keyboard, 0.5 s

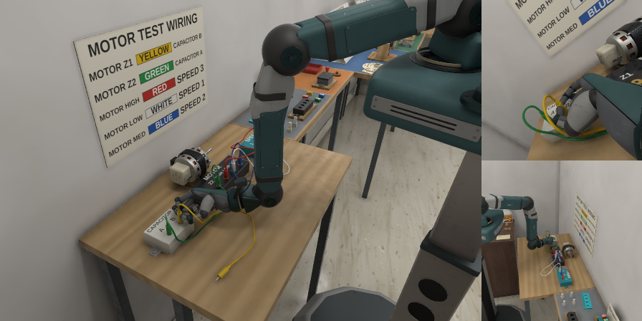R -157 591 620, -73 23 -65, -66 6 75, 0, tips 18 36 106, 19 57 109, 7 45 63. Camera 1492, 0 56 83, 100 0 0

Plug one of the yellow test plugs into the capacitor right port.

> f6 thumb 0 2 -1 index 0 -2 -1
